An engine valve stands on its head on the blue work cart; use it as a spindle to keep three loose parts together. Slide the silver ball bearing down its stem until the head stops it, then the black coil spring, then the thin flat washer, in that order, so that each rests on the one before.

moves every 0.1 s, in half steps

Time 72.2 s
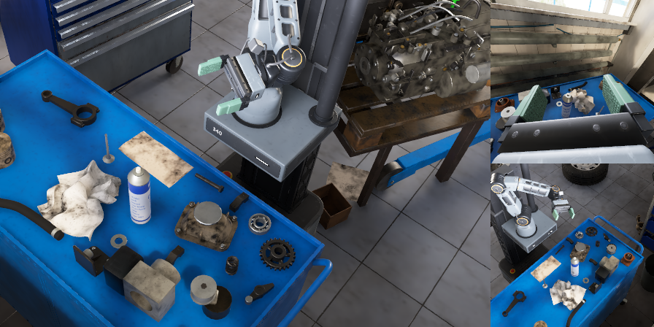C550 R505724483411507455455470584094e540699587

hold
R505506497501498498500
R515518491503494492500
R528536484508488486500
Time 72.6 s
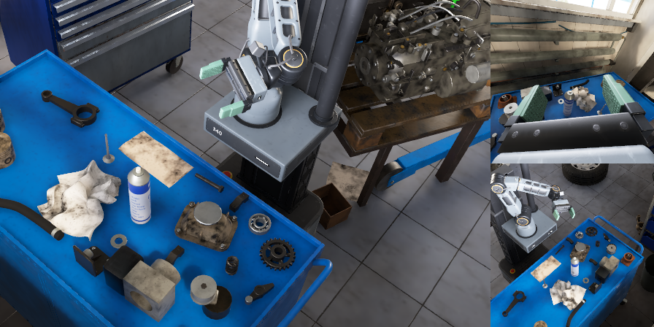C550 R507727481413511453452470582094e539699587

R539552477511482480500
R549564470513480477500
R552570467514478476479
R554572467515476474500
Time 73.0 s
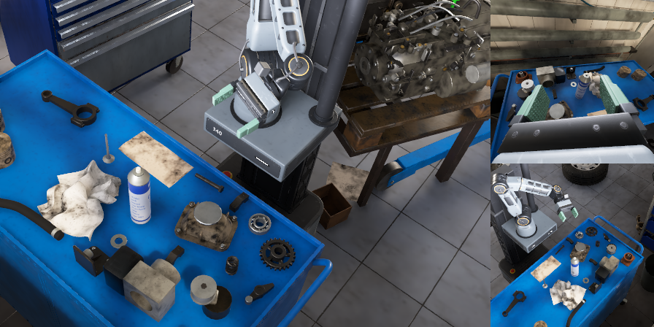C550 R516738476422527444438472573085e538698584

R556572468514476473500
R556572468514476473500
R554572467515476474500
R554576467515476474500
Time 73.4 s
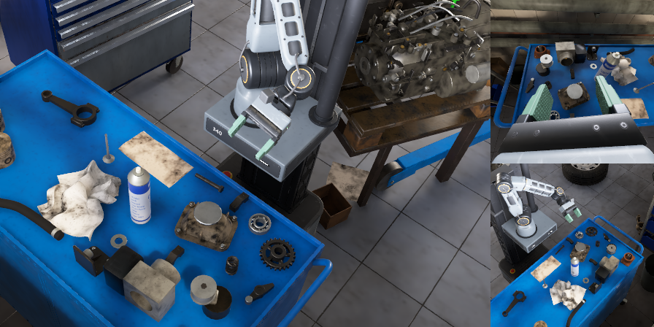C550 R529756468442549435420479556073e539696578

R554580467514476473500
R552588470514476473500
R548598472515476474500
R541606474513478477500
